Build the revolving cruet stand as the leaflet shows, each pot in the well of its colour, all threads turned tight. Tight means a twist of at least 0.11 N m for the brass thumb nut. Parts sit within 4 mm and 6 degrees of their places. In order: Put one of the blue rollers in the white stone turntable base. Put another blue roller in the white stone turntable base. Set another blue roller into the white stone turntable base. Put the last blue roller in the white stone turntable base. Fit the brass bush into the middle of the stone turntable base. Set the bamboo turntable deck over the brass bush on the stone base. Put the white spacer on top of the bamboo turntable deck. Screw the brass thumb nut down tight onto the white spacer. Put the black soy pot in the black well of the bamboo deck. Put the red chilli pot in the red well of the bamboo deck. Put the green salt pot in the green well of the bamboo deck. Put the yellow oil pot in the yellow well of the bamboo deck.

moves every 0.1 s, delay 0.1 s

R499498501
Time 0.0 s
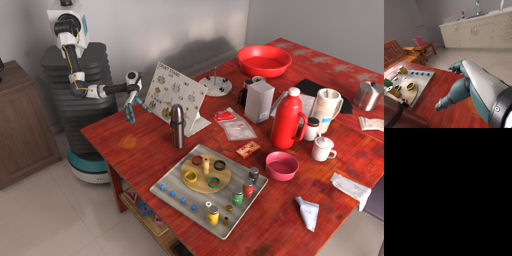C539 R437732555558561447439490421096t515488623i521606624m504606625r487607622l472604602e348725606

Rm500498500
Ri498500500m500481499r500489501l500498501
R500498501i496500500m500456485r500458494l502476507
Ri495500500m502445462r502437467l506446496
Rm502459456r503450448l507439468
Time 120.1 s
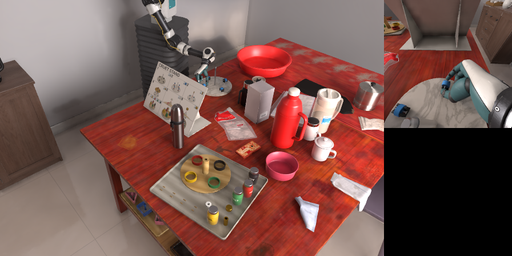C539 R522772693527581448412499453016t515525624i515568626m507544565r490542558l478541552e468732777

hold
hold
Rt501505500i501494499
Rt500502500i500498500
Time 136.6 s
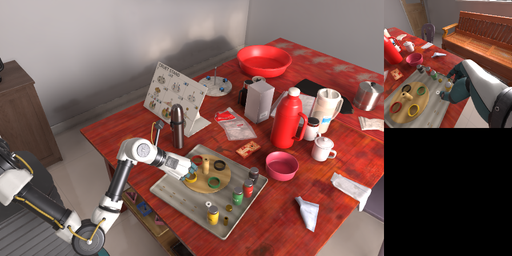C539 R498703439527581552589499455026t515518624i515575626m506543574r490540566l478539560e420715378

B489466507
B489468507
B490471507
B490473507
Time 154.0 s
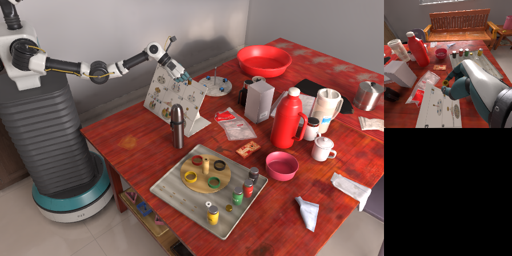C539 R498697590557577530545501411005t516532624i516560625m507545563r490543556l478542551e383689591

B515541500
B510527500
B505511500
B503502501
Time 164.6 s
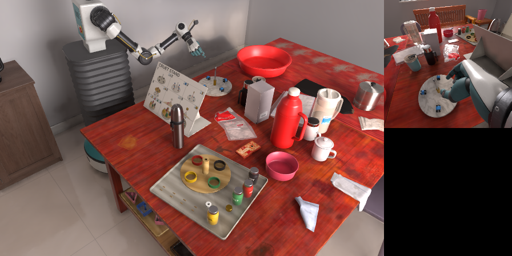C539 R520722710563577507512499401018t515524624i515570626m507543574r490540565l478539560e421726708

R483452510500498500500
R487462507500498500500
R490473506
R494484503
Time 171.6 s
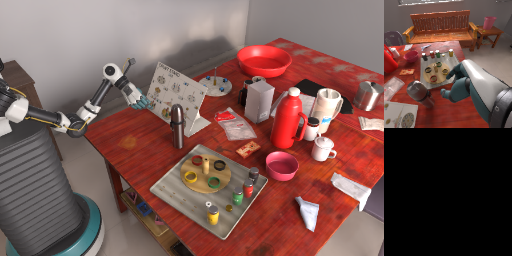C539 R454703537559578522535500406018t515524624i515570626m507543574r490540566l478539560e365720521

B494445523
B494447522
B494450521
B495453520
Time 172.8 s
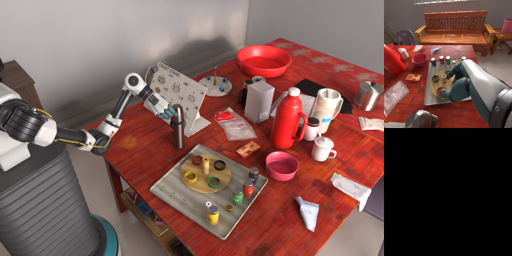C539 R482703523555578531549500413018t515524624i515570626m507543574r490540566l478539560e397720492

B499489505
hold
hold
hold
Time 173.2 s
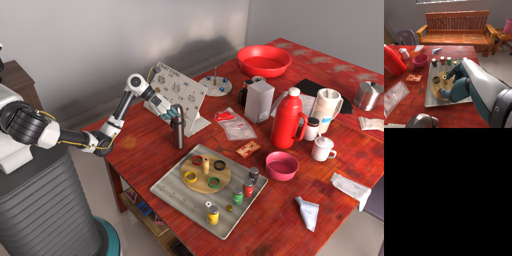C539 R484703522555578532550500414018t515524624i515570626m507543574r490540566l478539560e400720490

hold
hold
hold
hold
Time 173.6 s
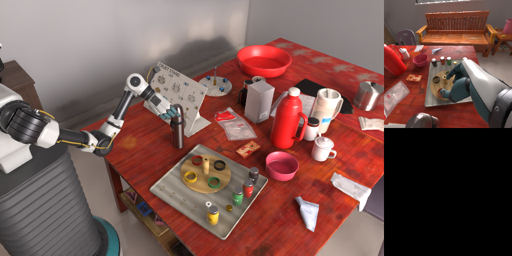C539 R484703522555578532550500413018t515524624i515570626m507543574r490540566l478539560e400720490

hold
hold
R498510492500499500500t500493500i500506499
R499523482500498500500
R501538472500496501500t500495500i500505500
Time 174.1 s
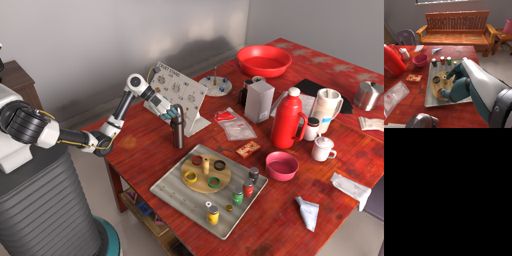C539 R484704521555578532550500414019t515523624i515571626m507543574r490540566l478539560e400721489

R503543468500495500500
R507548468499495501500
R511549470499495501500
R518549474499495501500
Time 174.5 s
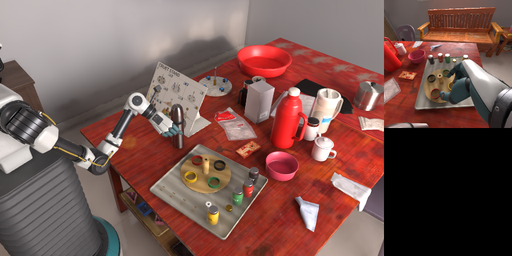C539 R485721510552578535556500417027t515518624i515576626m507543574r490540566l478539560e399731470

R524549477500494500500
R531546481500494500500
R535544484499495501500
R537540488499495501500
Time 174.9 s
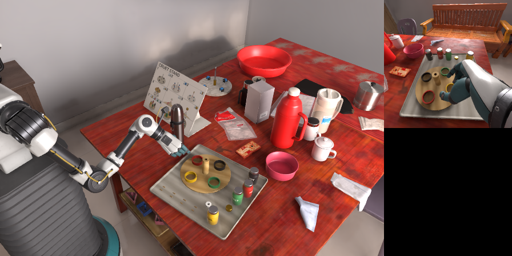C539 R495741500548579538562500421027t515517624i515576626m507543574r490540566l478539560e401734451

R537538491500496500500
R530529493500497500500
R520519495500498500500
R510508498
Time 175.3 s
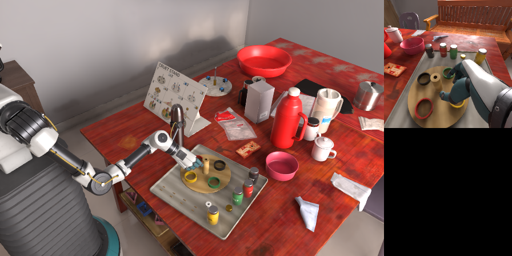C539 R509757496545580540566500425027t515517624i515576626m507543574r490540566l478539560e407731447

hold
hold
hold
R499498500
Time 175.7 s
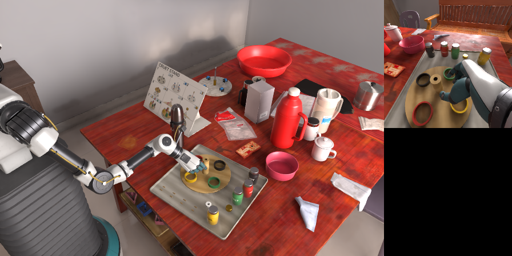C539 R512760496545580541567500426027t515517624i515576626m507543574r490540566l478539560e408730448

R500499500
R503506504
R507512508500499500500
R509517510
R509516510
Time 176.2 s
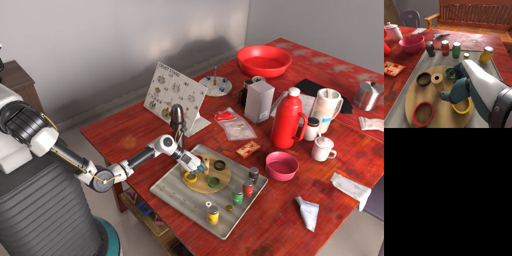C539 R513762497544580541567500426027t515517624i515576626m507543574r490540566l478539560e409730450

R507514508
R506510506
R503505503
hold
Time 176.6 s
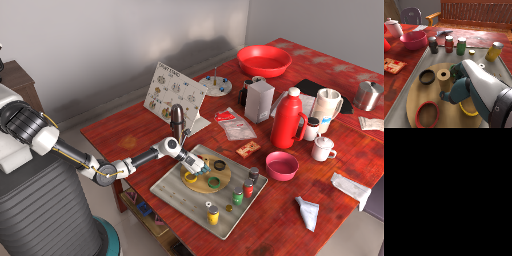C539 R517769501544580541568500426027t515517624i515576626m507543574r490540566l478539560e410728456

hold
hold
Rt500505500i500495500
hold
Rt500505500i500495500
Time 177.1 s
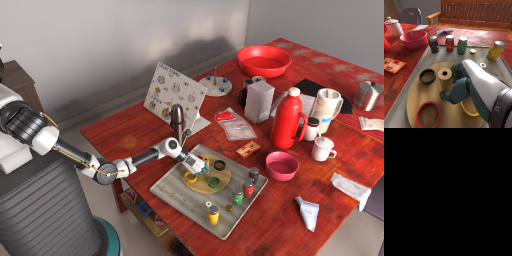C539 R517769501544580541568500426026t515518624i515575626m507543574r490540566l478539560e410728457

Rt500504500i500494500
Rt500504500
R499498500t500504500i500494500
Rt500504500i500499500
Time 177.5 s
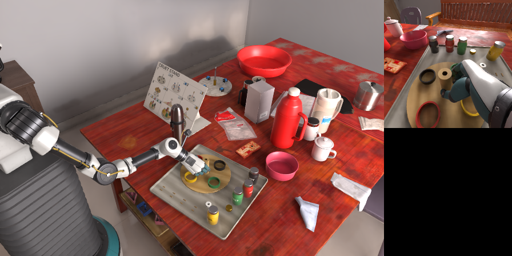C539 R517769501544580541568500426016t515524624i515568626m507543574r490540566l478539560e410728457

Rt500501500i500497499
Rt501510498i502488497m500500499r500500499l500501499
R499497500t502519494i503479493m500500497r500500497l501500497
R498490500t502525491i504473490l501501497
R498480500t502524492m500500497r500500497
R499470502500501499500t503524492m500500497r500500497l501501497
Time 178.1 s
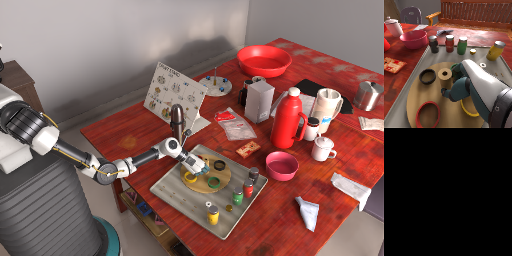C539 R517769501544580541568501426013t515527624i515566625m507543571r490540563l479539557e410728457

R500463504500502499500m500500497
R500457508500504500500t503525492m500500497r500500497l500500498
R501451511500506500500m500500497r500500497l500500498
R501447514500507500500
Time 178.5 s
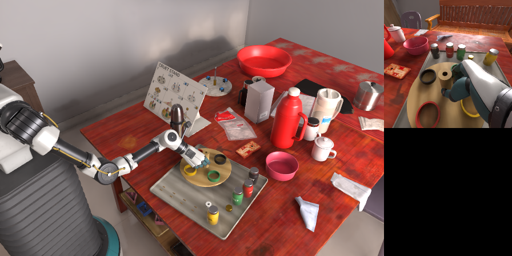C539 R518757502546580540565500424013t515527624i515566625m507543568r490540560l479540554e412727458

R501445514500507500500m500500497r500501498l500501498
R501442515500507500500
R501443515500507500500
R501442515500507500500m500501498r499501499l500501499
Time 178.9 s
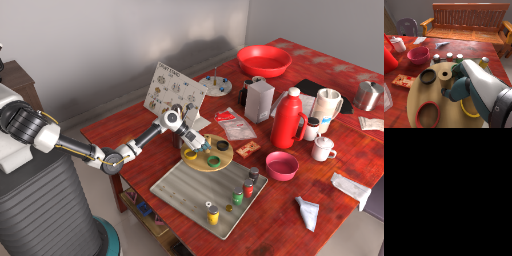C539 R519737508549580535558500419013t515527624i515565625m507544564r490541558l479541552e416721467

R501443515500507500500
R501443515500507499500
R501444514500507499500r500501499
R500448513500506500500
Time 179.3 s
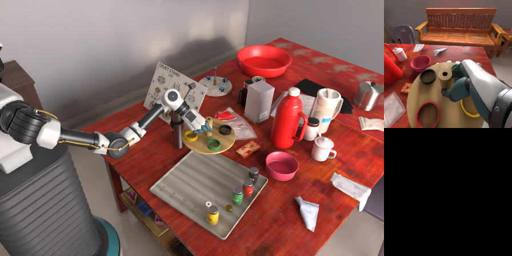C539 R520715514552580530550500413013t515527624i515565625m507544563r490542557l478542551e421710480

R500454511500505500500
R500461509500505500500
R500466508500504499500
R499474506500503499500
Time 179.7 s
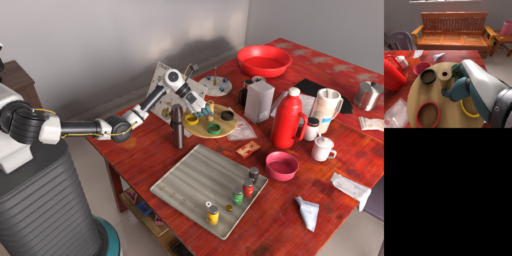C539 R521697518554580526543500410013t515527624i515565625m507544563r490542556l478542551e424697490

R499481504500502500500
R498489502500501500500
hold
hold
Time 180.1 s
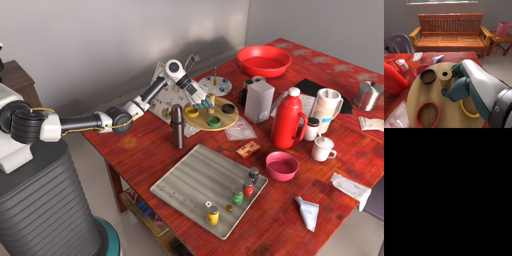C539 R521690520555580524540500408013t515527624i515565625m507544563r490542556l478542551e425690494

hold
hold
B500502499
B501507497
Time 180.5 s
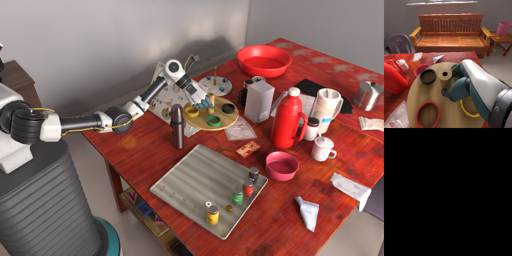C539 R521690520555580524540500408013t515527624i515565625m507544563r490542556l478542551e425691494

B502516494
B504525491
B505534488
Rt504525491i504475491r500501500 B507541485
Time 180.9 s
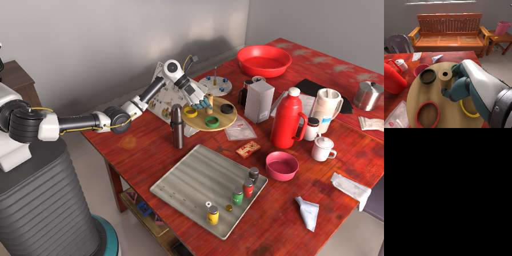C539 R519691520555580524539500408013t515527624i515565625m507544563r490542556l478542551e421691496

B508548482
B509554480
B509559478
B510565476
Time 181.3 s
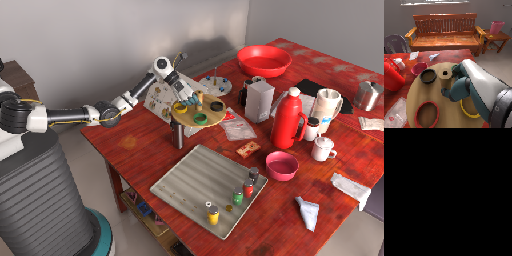C539 R507690526557580521534500406013t516527624i515566625m507544563r490543556l478542551e409691506

B511569474
B512572473
B512572473
B513573473
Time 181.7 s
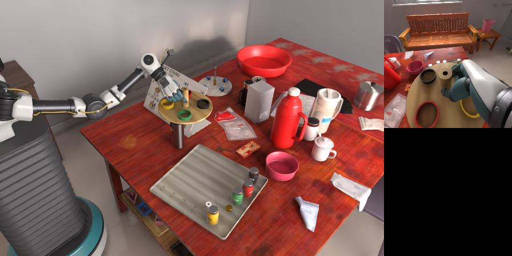C539 R491690533558580517527500404013t516527624i515566625m507544563r490543556l478542551e392691520

B513573473
B512572473
B511570474
B511567475
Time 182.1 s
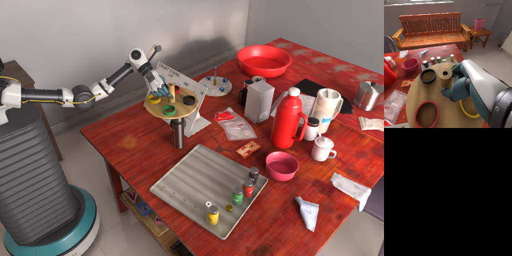C539 R475690542559580512520500402013t516527624i515566625m507544563r490543556l478542551e375691536

B510562477
B509556479
B508549481
R499497498 B507543484
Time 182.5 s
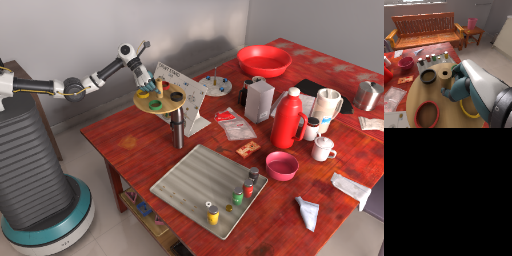C539 R461690551560580508513500401013t516527624i515566625m507544563r490543556l478542551e361691552

B505535487
B504528490
B503518493
B502510496
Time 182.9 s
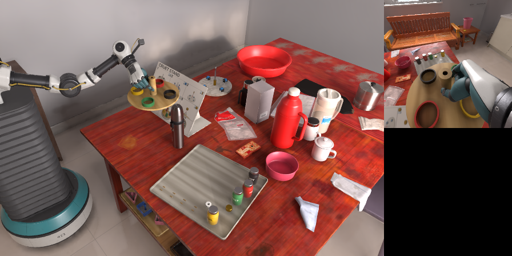C539 R454690556560580505509500400013t516527624i515566625m507544563r490543556l478542551e354691561

hold
Rt502524492
hold
hold
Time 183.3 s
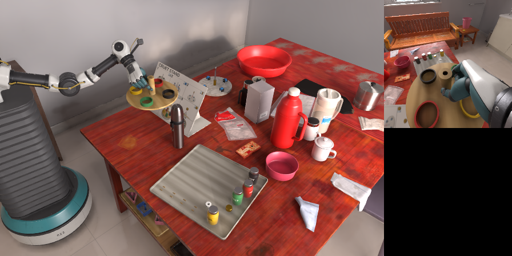C539 R453691557560580505508500400013t516527624i515566625m507544563r490543556l478542551e353691563

hold
hold
hold
hold
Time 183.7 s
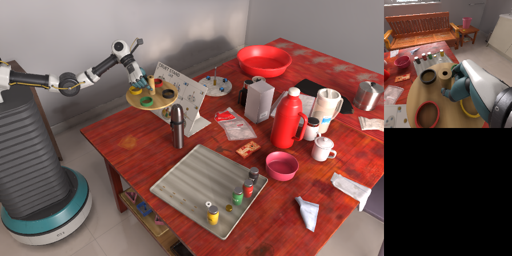C539 R453690557560580505508500400013t515527624i515566625m507544563r490543556l478542551e352691563

hold
hold
R497497501 B503501500
B506503500
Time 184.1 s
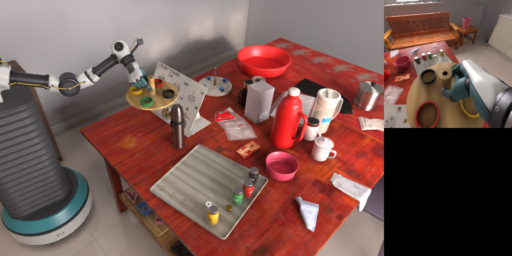C539 R453690557560580505508500400013t515527624i515566625m507544563r490543556l478542551e353691563

B510505500
B513506500
B517508500
B520509499
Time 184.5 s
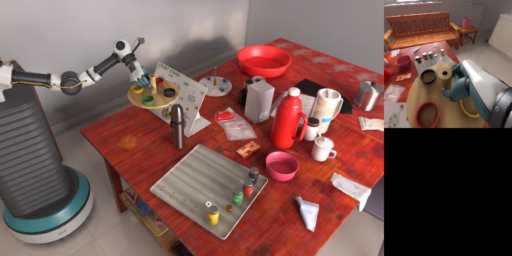C539 R454690561560580505508500400013t515527624i515566625m507544563r490543556l478542551e354691567

B523510499
B526512500
B529513500
B532515500
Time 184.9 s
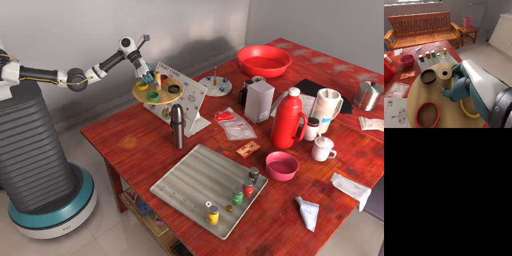C539 R460690569560580505508500400013t515527624i515566625m507544563r490543556l478542551e360691575

B534516499
B537517499
B539518499
B541519500
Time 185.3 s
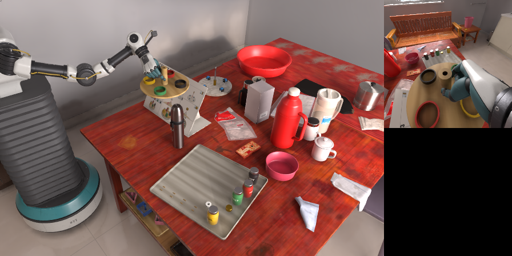C539 R467690582560580505508500400013t515527624i515566625m507544563r490543556l478542551e367691588

B543520500
B546520499
B547521499
B548522499
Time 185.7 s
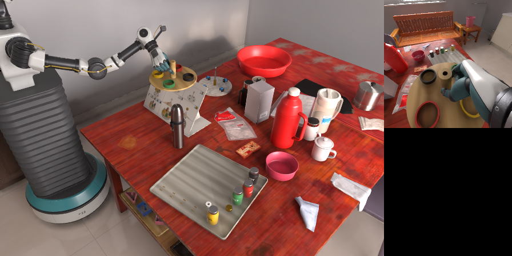C539 R477690598560580505508500400013t515527624i515566625m507544563r490543556l478542551e378691605

B550523499
B551523499
B550523499
B552524499
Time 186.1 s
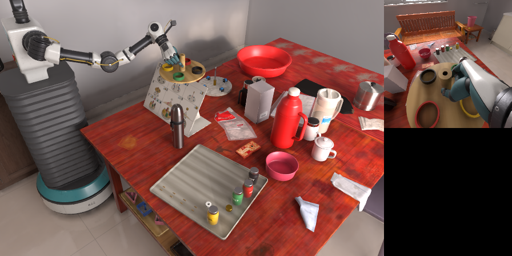C539 R489690617560580505507500400013t515527624i515566625m507544563r490543556l478542551e389691623

B552524499
B552524500
B552524500
B552524499
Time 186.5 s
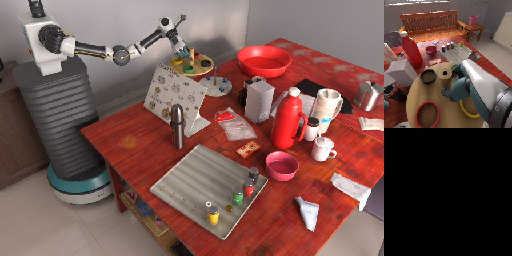C539 R501690636560580504507500400013t515527624i515566625m507544563r490543556l478542551e401691643

B552524499
B549523499
B549523499
B548522499
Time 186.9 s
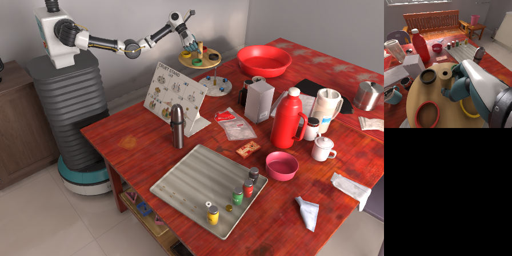C539 R514690656560580504507500400013t515527624i515566625m507544563r490543556l478542551e414691663

B547521499
B544520499
B543520500
B541519500
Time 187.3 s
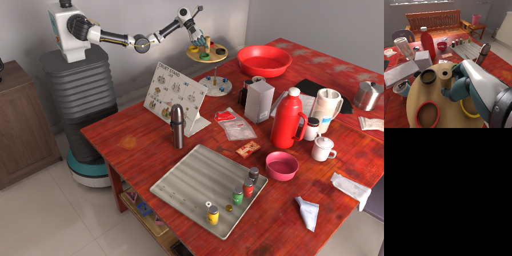C539 R525691674560580504507500400013t515527624i515566625m507544563r490543556l478542551e425691681

B539518499
Rt501524491 B536516499
B534515499
B531514500
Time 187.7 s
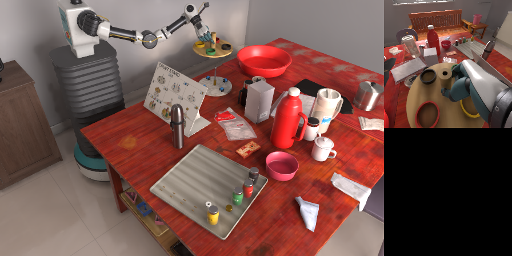C539 R534690689560580504507500400013t515527624i515566625m507544563r490543556l478542551e434691696

B528513500
B525512500
B523511499
B519509499
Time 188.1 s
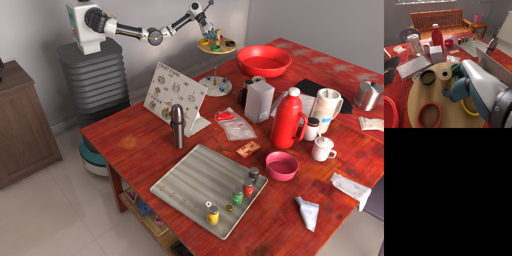C539 R541690699560580504507500400013t513527624i515566625m507544563r490543556l478542551e441691707

Rt504524492 B516507500
B512505500
B509504500
B506503500
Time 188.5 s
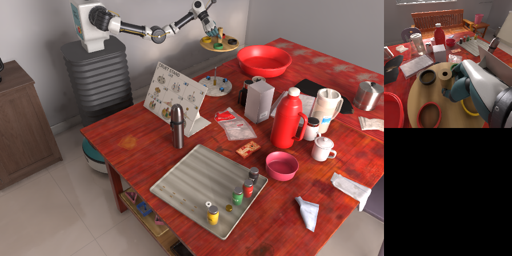C539 R545690706560580504506500400013t514527624i515566625m507544563r490543556l478542551e445691713

hold
hold
hold
hold
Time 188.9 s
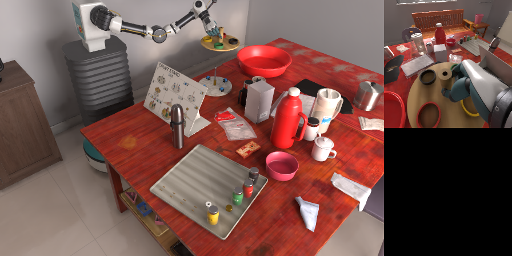C539 R546690707560580504506500400013t514527624i515566625m507544563r490543556l478542551e446691715

hold
hold
R497506500
R495516498500501500500
